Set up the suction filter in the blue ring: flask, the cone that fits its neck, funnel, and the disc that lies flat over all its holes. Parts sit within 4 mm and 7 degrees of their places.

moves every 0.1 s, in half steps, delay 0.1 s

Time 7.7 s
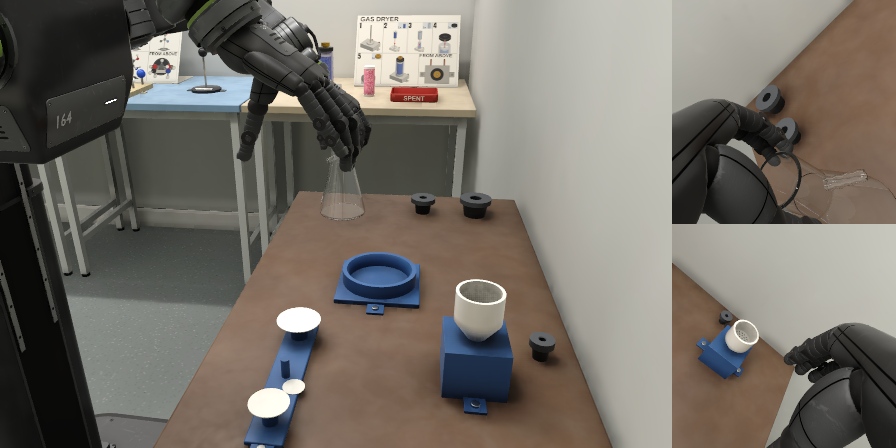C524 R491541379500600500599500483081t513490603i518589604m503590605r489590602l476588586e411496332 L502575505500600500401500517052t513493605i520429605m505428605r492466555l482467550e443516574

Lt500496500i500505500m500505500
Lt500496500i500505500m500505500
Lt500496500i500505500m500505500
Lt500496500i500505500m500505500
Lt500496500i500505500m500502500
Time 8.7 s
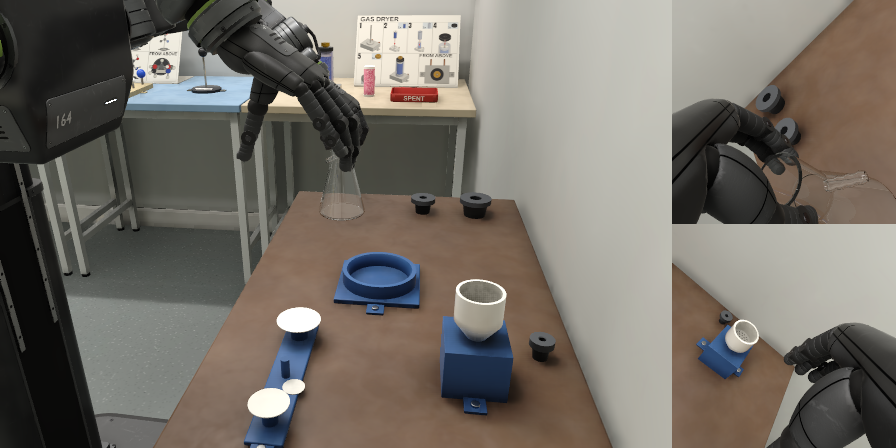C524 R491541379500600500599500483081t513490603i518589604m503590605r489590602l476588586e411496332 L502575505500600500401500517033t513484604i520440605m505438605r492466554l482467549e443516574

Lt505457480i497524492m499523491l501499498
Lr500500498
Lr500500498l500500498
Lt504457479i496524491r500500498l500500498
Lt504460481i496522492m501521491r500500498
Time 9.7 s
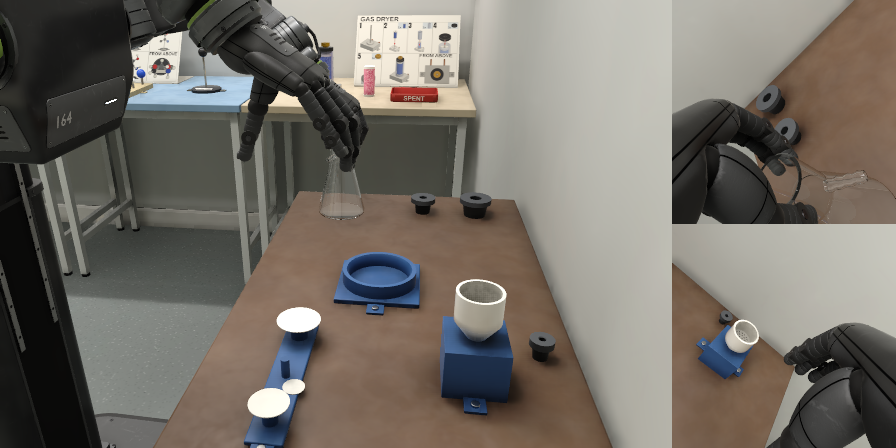C524 R491542379500600500599500483081t513490603i518589604m503590605r489590602l476588586e411496332 L502574505500600500401500517032t513484604i519440605m505439605r492466548l482466544e443516574

L504432456500504500500t503465486r500499499l500499499
L512442422500508500500t504461483i498521493m499520492
L517462395500512500500t505458480i498523492m499522491
L520480377500514500500t505457479m499523490r499499499
L520488371500514500500e600460401
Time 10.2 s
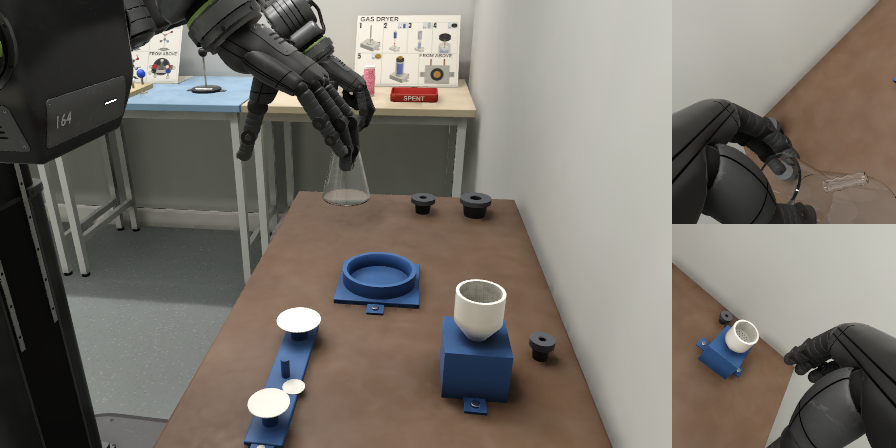C524 R491541379500600500599500483081t513490603i518589604m503590605r489590602l476588586e411496332 L505563491500600500402500522031t512483604i521441605m506438605r492465547l482465542e452508568

L519490369499514498500t506457479e592464391
L519492369499514498500e582472388
L521492368497514499500e572480387
L521494368497516499500e563486386
L521496368497516499500e554494385
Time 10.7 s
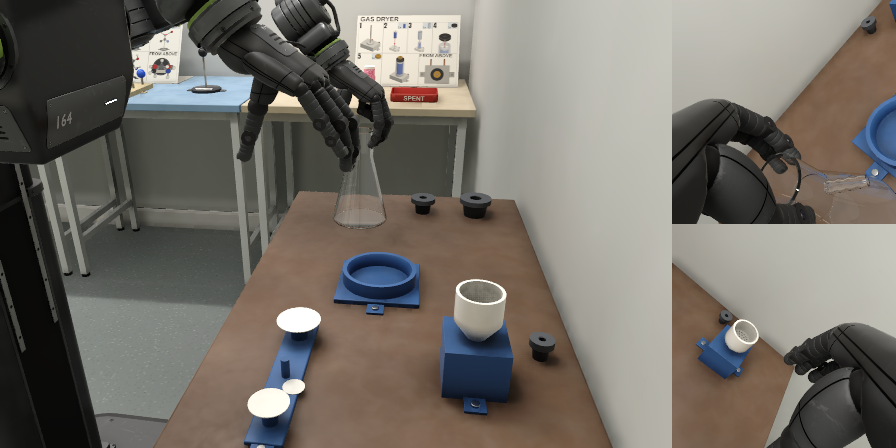C524 R491542379500600500599500483081t513490603i518589604m503590605r489590602l476588586e411496332 L510562463500600501405500532031t512484604i522441605m507438605r491464547l482465542e471501545

L520498371497516499500e546500381
L518506384497514499500t508456478e536506393
L515516406499510498500
L509520438499506498500
hold
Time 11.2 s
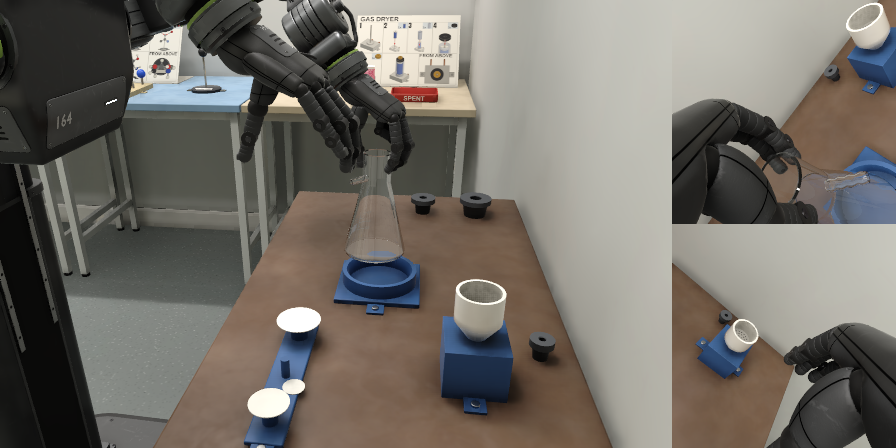C524 R491542379500600500599500483081t513490603i518589604m503590605r489590602l476588586e411496332 L514564437500600501409499541031t514484604i522441605m507439605r491464547l482465542e481500522

L501504491
hold
hold
hold
hold
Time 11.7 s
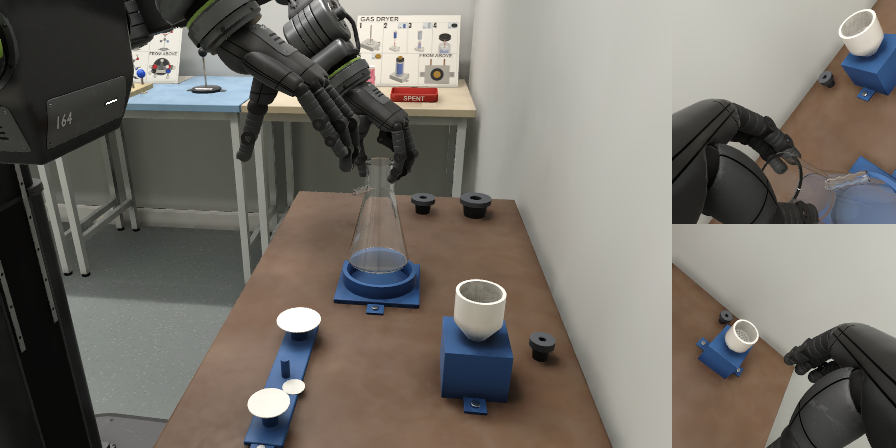C524 R491542379500600500599500483081t513490603i518589604m503590605r489590602l476588586e411496332 L515565435500600500409500542031t514484604i522441605m507439605r491464547l482465542e482502518

Lt507456478i495523491
L497498505
L498498507
hold
Lt502456478m498520491
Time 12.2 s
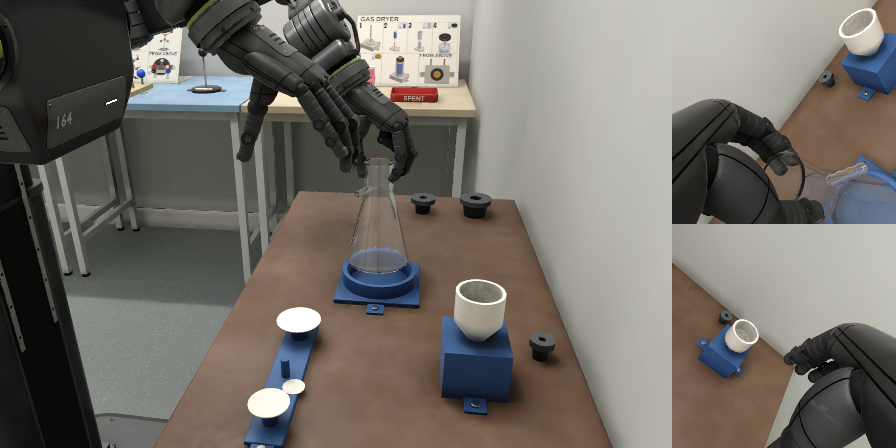C524 R491542379500600500599500483081t513490603i518589604m503590605r489590602l476588586e411496332 L515565435500600500409500542031t519484605i520441605m507440605r491464547l482465542e482502518

hold
hold
L503506501501500502500t499456478
L504516501
L504530501503500501500
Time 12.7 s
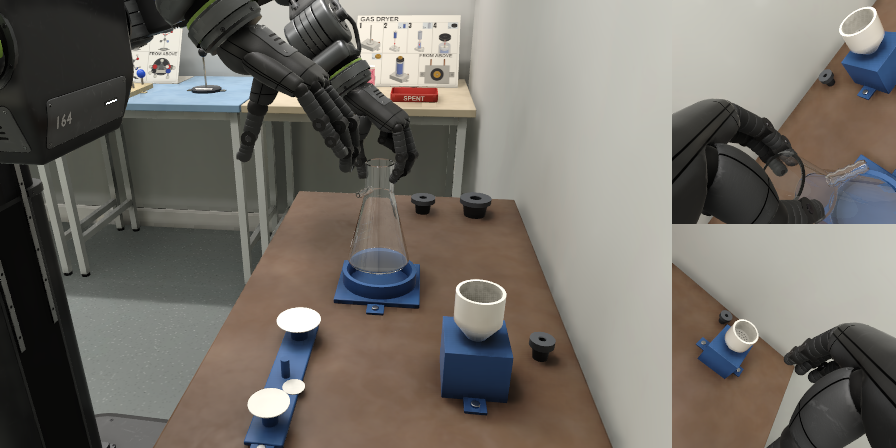C524 R491542379500600500599500483081t513490603i518589604m503590605r489590602l476588586e411496332 L515566435500600500409500542031t518484605i520440605m506440605r491464547l482465542e482502518

L503538501
L498536501
L498526501t502457479m498521491
hold
hold
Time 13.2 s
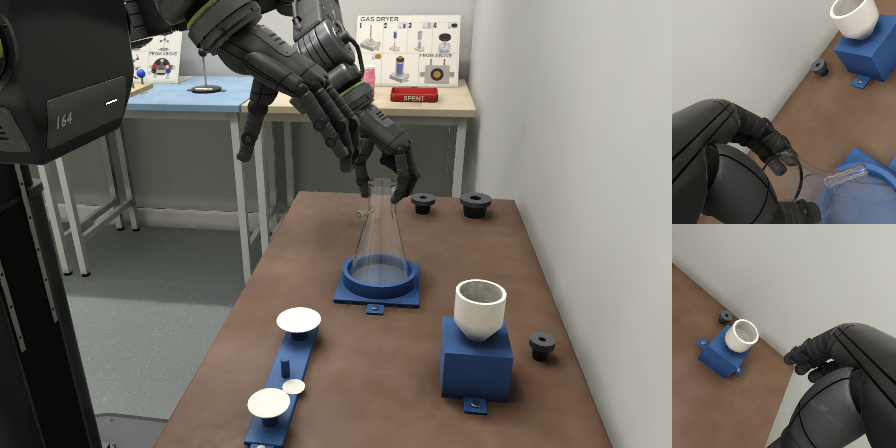C524 R491542379500600500599500483081t513490603i518589604m503590605r489590602l476588586e411496332 L516573435499600502409499542031t516484605i520440605m506440605r491464547l482465542e483506517

hold
L496500501
Lt501457479
L496498499
L496498501
hold
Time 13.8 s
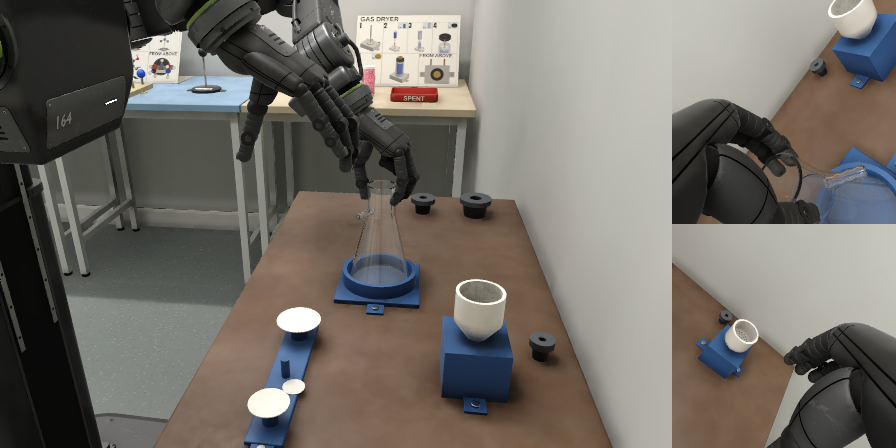C524 R491542379500600500599500483081t513490603i518589604m503590605r489590602l476588586e411496332 L516573435499600502409499542031t515484604i520441605m505439605r491464547l482465542e483507516

hold
L499500503t500476493i499512497m500511496
Lt501500500i500500501m500501500
Lt500501500i500499500m500499500
Lt500501500i500498500m500499500
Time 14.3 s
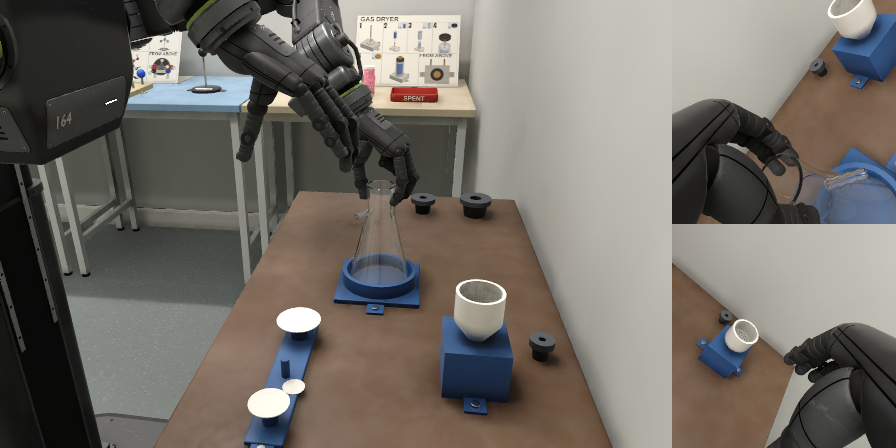C524 R491542379500600500599500483081t513490603i518589604m503590605r489590602l476588586e411496332 L516573435500600501409499542034t514486605i520440606m505438605r491464547l482465542e483507516

Lt500501500m500498500
Lt500501500i500497500m500497500
Lt499507499i500492500m500492500r500501503l500501503
Lt499508500i500491500m500491500
Lt499504500i500494500m500495500r500501506l501502505
Lt499500500m500499500r500501503l500501502
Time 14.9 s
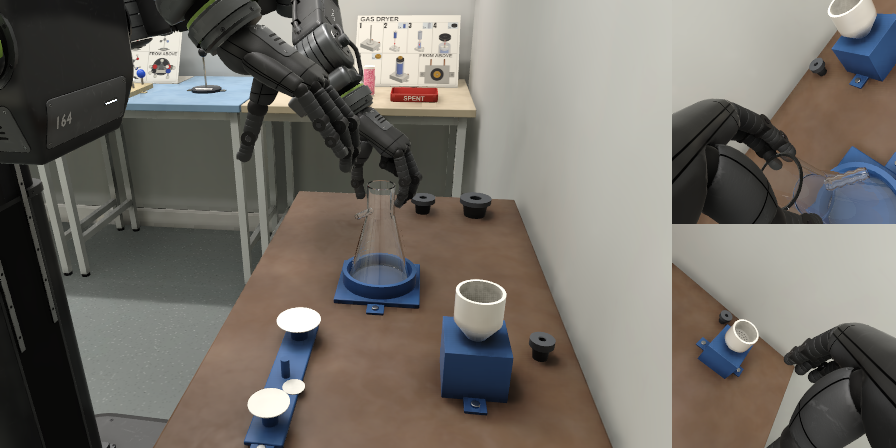C524 R491542379500600500599500483081t513490603i518589604m503590605r489590602l476588586e411496332 L516573435499600502409499542049t514492604i520432606m505430605r491465549l481466544e483507516

Ll501502503
Lr500500502l501501502
hold
Ll500500501
Lr500500502l500500501
hold
L498494501l500499501
L499474503
L500454506t500502500i500497500m500497500e494472506
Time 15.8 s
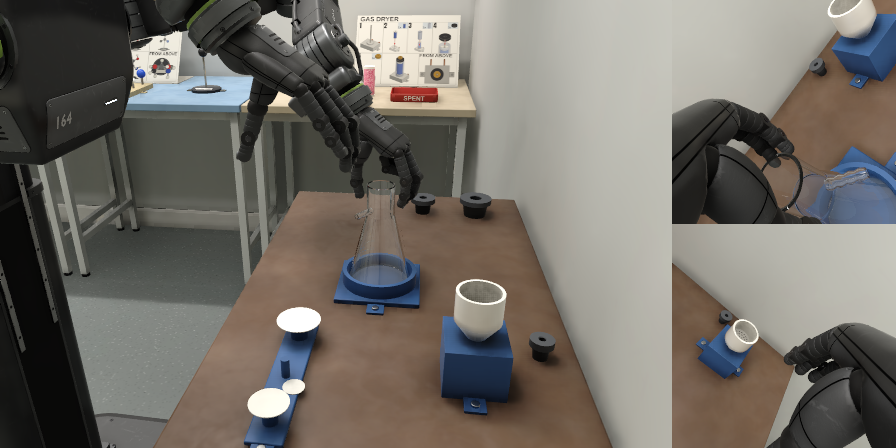C524 R491542379500600500599500483081t513490603i518589604m503590605r489590602l476588586e411496332 L516573435499600502409499542051t513493604i520429606m505429605r491466555l482468550e483507516

L507450527t500503500
L516464554m500497500
L528494581
L534522600
L540540611498500501500e479524581
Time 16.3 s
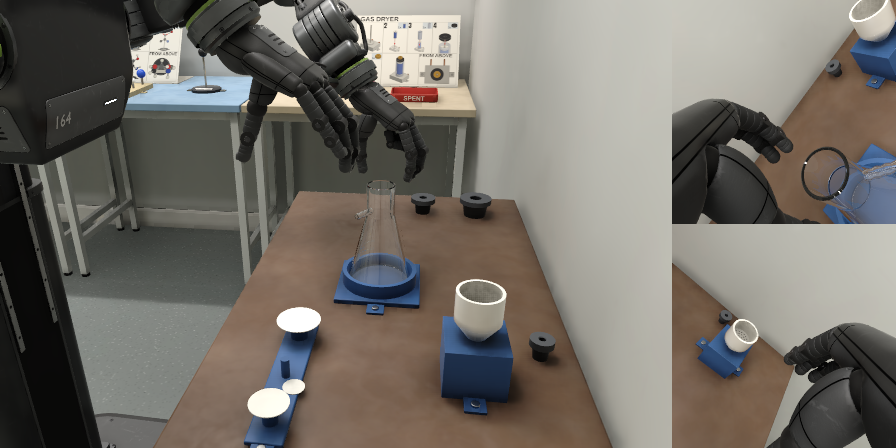C524 R491542379500600500599500483081t513490603i518589604m503590605r489590602l476588586e411496332 L518566442500600501409499542056t513495604i520427606m505426605r491466555l482467550e481503524

L540546613
L538546614
L538546614
L538546614e469528565
L541546615e467524560
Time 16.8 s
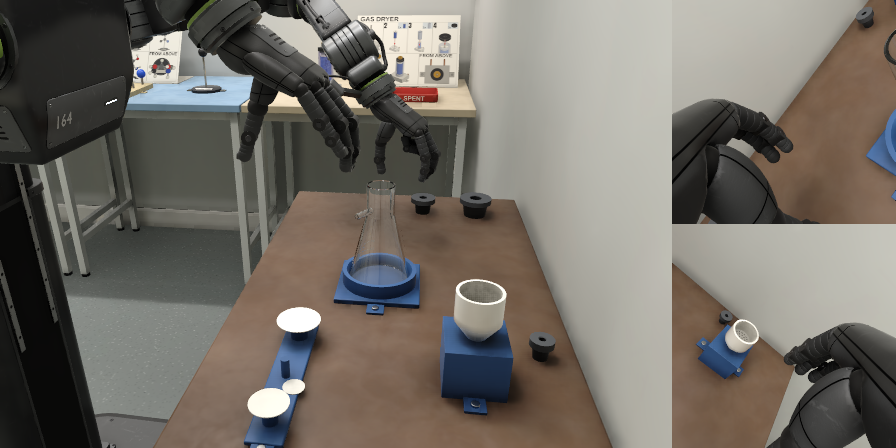C524 R491542379500600500599500483081t513490603i518589604m503590605r489590602l476588586e411496331 L527575466499600500409499542057t513495604i520427606m505426605r491466555l482467550e475509542

L540546613499500498500e470524550
L540546613e469520546
L538546612
L537544610
L532536595
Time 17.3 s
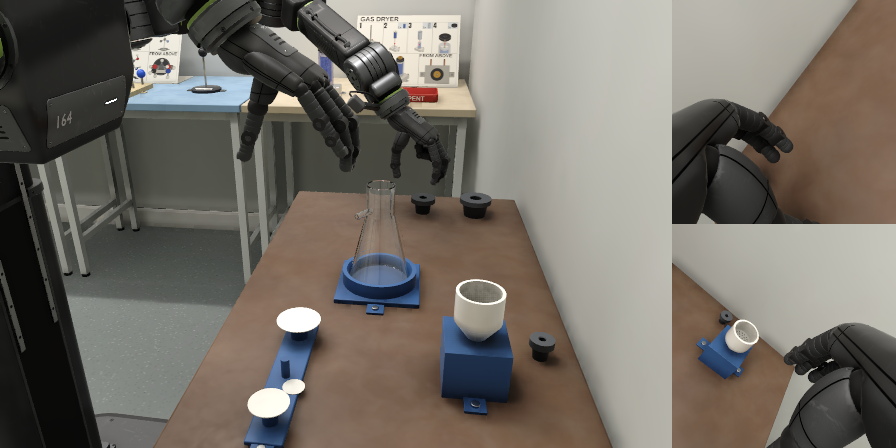C524 R491542379500600500599500483081t513490603i518589604m503590605r489590602l476588586e411496332 L536586490500600500409500542057t513495604i520427606m505426605r491466555l482467550e468514553

L525528574
L515516544
L506506519
hold
hold
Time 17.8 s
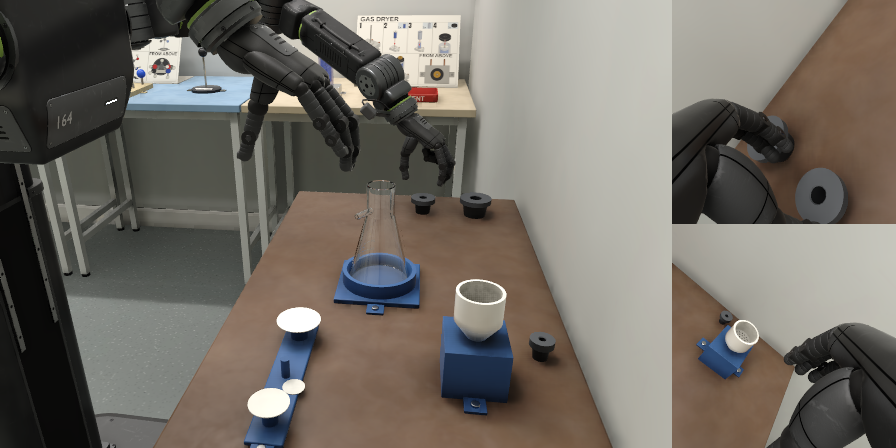C524 R491541379500600500599500483081t513490603i518589604m503590605r489590602l476588586e411496332 L541592505500600500409500542057t513495604i520427606m505426605r491466555l482467550e466517557

hold
hold
hold
L497498497
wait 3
L497500499
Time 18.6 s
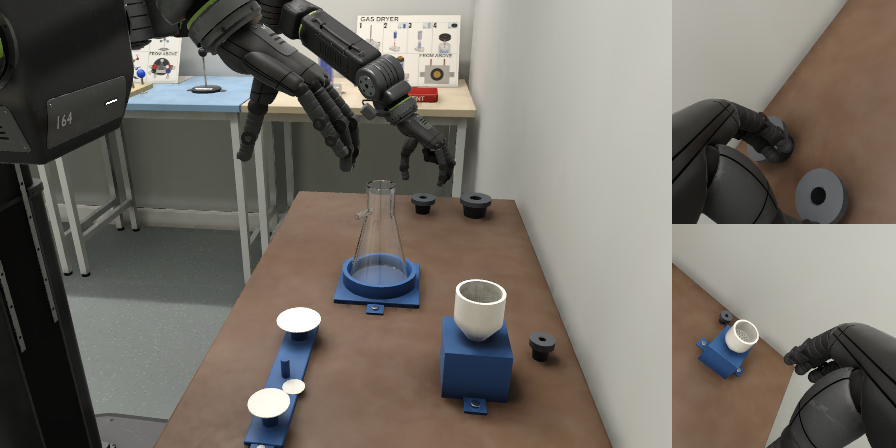C524 R491541379500600500599500483081t513490603i518589604m503590605r489590602l476588586e411496332 L541592504500600500409500542057t513495604i520427606m505426605r491466555l482467550e466517557

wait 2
L498514501
L498530501
L497544499
L500546500e512516485
L498538501e512514485
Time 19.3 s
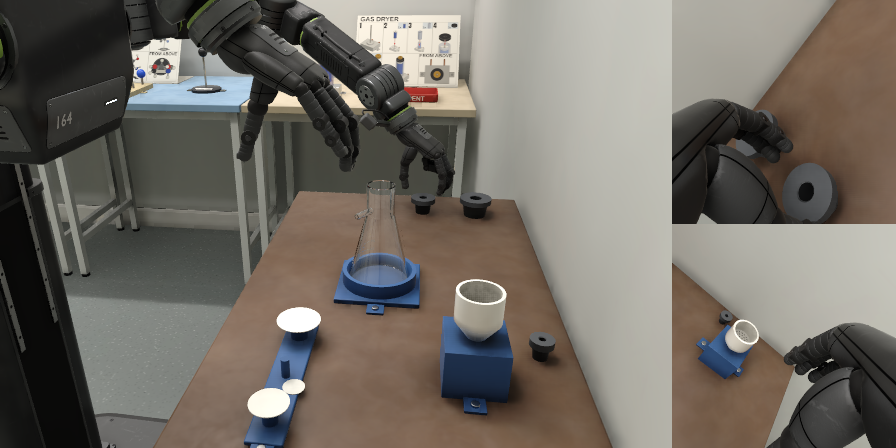C524 R491541379500600500599500483081t513490603i518589604m503590605r489590602l476588586e411496332 L541597504500600500409500542057t513495604i520427606m505426605r491466555l482467550e467519556

L498528501e509508489
L498516501
hold
hold
Lt500496500i500501500m500503500
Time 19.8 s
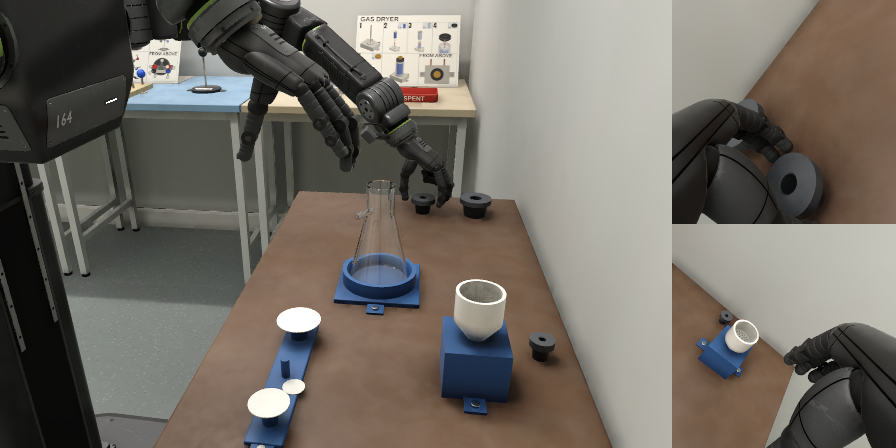C524 R491542379500600500599500483081t513490603i518589604m503590605r489590602l476588586e411496332 L541602504500600500409500542057t513495604i520427606m505426605r491466555l482467550e468521554

L497498499t500494500i500503500m500505500
Lt500494500m500505500
Lt500495500i500503500m500505500
Lt500496500i500504500m500505500
Lt500496500m500505500
Lt500501500i500504500m500501500
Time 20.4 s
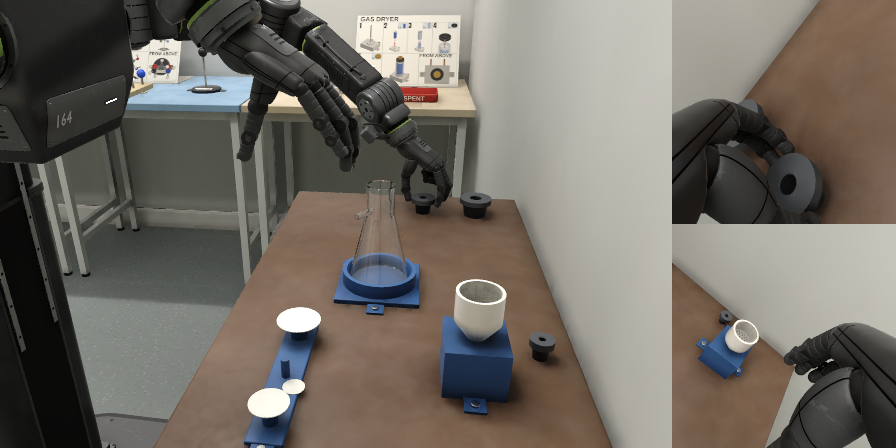C524 R491541379500600500599500483081t513490603i518589604m503590605r489590602l476588586e411496332 L541602504500600500409500542044t513489604i520431606m505433606r491466555l482467550e468521554

Li500505499
Li500506499
Li500506500
Lt500495500i500501500m500502499
Lt500489499i499501500m500505499r500500498l501500498
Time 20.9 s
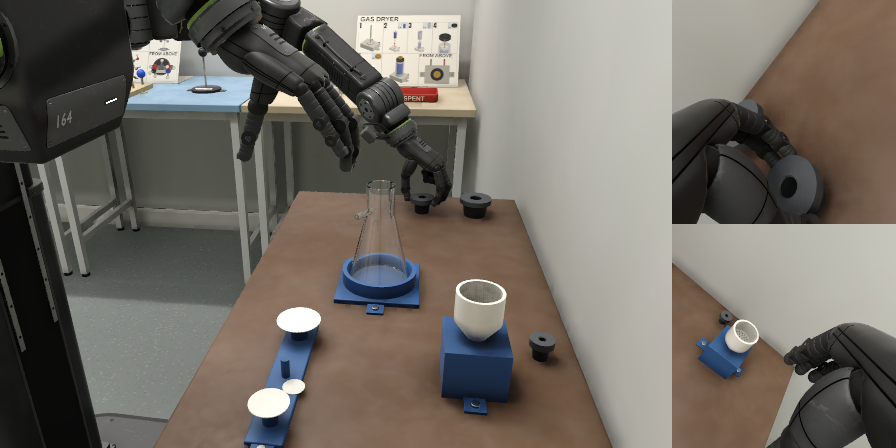C524 R491541379500600500599500483081t513490603i518589604m503590605r489590602l476588586e411496332 L541602504500600500409500542043t513491604i520437605m505434606r491466555l482467550e468521554

Lt501485498i499504499m500506498
Lt501488499r500500498
Li500506499m500506499r500500498l501500498
Lt500492499r500500498
Lr500500498l500500498
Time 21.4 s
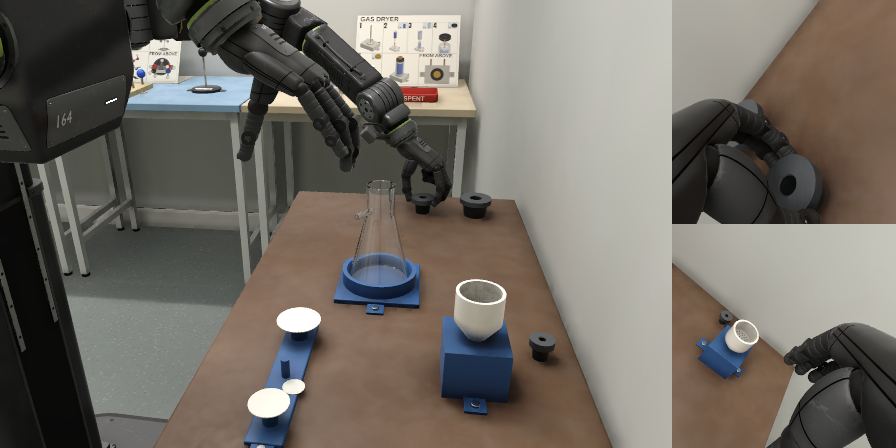C524 R491541379500600500599500483081t513490603i518589604m503590605r489590602l476588586e411496332 L541602504500600500409500542038t513487604i520436605m505435605r491466553l482467548e468521554

Lm500505499r500500498l500500498
Li499504499m500504499r500500498
hold
Li499503500r500500498l500499498
L498484501
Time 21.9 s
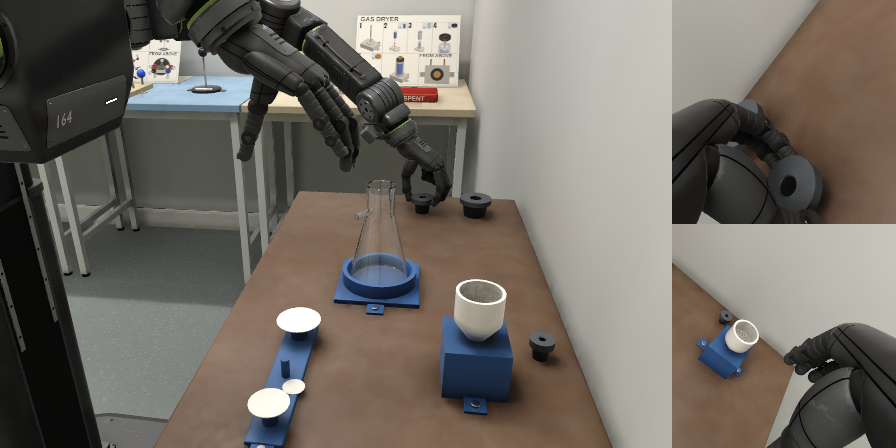C524 R491541379500600500599500483081t513490603i518589604m503590605r489590602l476588586e411496332 L541602504500600500409500542038t513487604i520437605m505436605r492466550l482467545e468521554

L497460499
L491436486
L483420463i500504499r500499499l500499499
L472416436
L464420413t500491499i500505499r500499499e511466484
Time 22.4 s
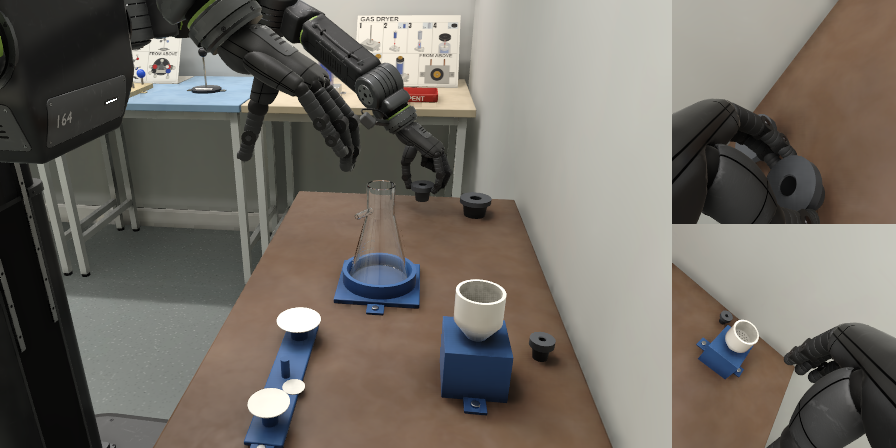C524 R491541380500600500599500483081t513490603i518589604m503590605r489590602l476588586e411496332 L540593502500600500409500542038t513487604i520437605m505436605r492466548l482466543e467518556

L459428398t500489498m500505499r500499499e518464473
L457432392t500488498i500505499e525464462
L457432390m500506499r500499499e527464455
L455432391e528464451
L455434391e530466444
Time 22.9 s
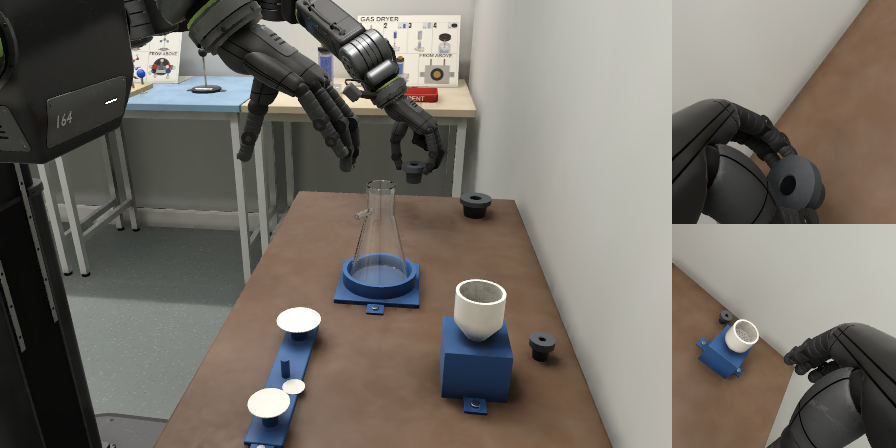C524 R491542379500600500599500483081t513490603i518589604m503590605r489590602l476588586e411496332 L533578481500600500409500542037t513486604i520437605m505436605r492464547l482465543e470510550

L455434391e529464437
L457434392e529462429
L455434391e527460423
L454440389e525464418
L453452387e524468408
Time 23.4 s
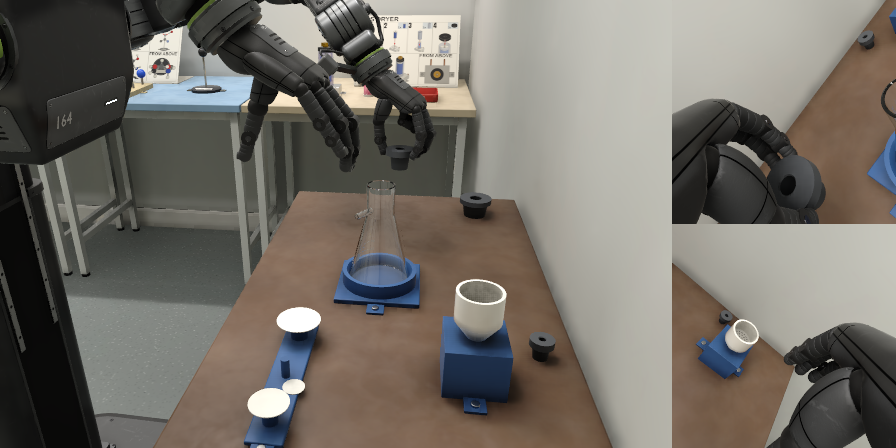C524 R491542379500600500599500483081t513490603i518589604m503590605r489590602l476588586e411496332 L523563457500600500409500542037t513486604i520438605m505436605r492464547l482465543e476502536

L458472396
L465496415
L474510443
L486512471t501490499
Lt501493499i499503500m500504499
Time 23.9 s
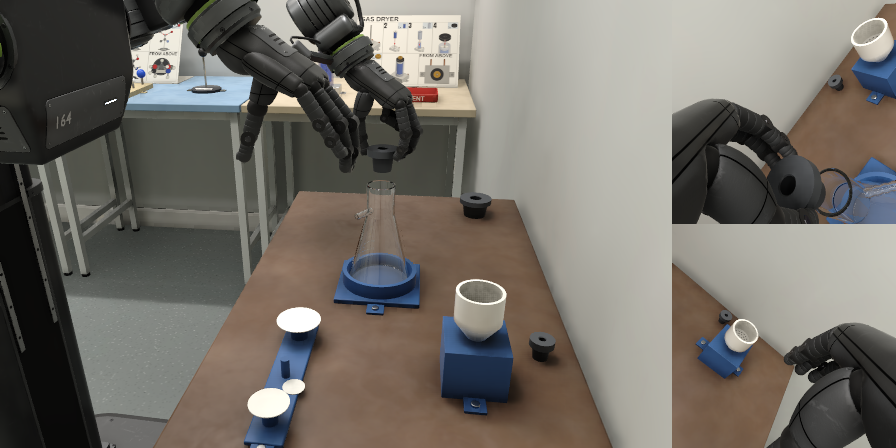C524 R491542379500600500599500483081t513490603i518589604m503590605r489590602l476588586e411496332 L516559436500600501409500542037t513486604i520438605m505436605r492464547l482465543e481498519

hold
hold
hold
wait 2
L497498505
L498498507
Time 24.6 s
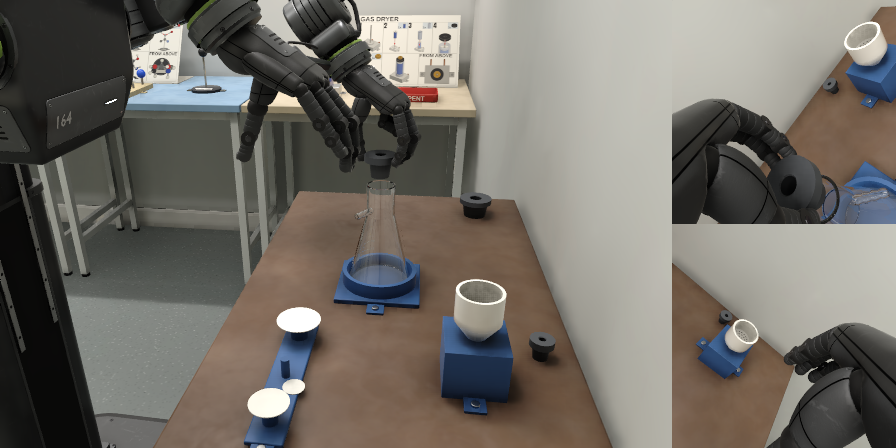C524 R491542379500600500599500483081t513490603i518589604m503590605r489590602l476588586e411496332 L515559435500600500409500542038t514487604i520437605m505436605r492464547l482465543e481498518

hold
hold
hold
hold
L500504500
L502512499t499492499r500500501
